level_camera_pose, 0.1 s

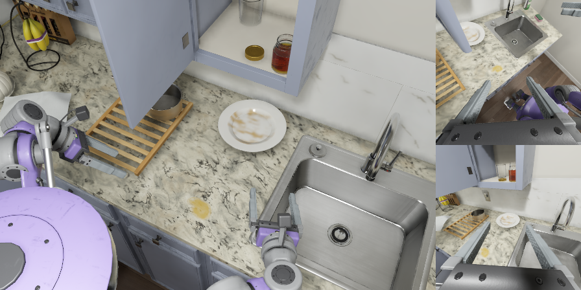R 108 790 447, 3 30 95, 99 15 -8, 80. L -271 798 553, 63 77 8, 41 -24 -88, 80. Camera 2120, -2 80 60, 100 2 0
R527697362503530595599515492080 L432700388563577508541476412080

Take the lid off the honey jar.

R527693362503531595599515492080 L432695388563578508541476412080
